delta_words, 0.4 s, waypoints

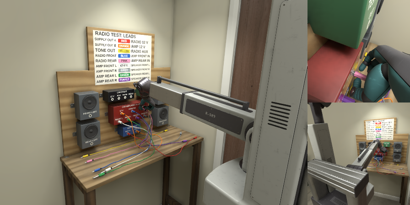R -61 367 1274, -40 89 22, 73 17 66, 4, tips 16 31 105, 18 64 105, 7 35 79, -8 29 72, -18 31 64. Base. Camera 1419, 1 24 97, 100 -2 0

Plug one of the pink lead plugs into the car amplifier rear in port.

R right 15 down 5 near 16 tipaway 8 tipright 5 close 1t501500500i500500500m500502506r500502506l500502506
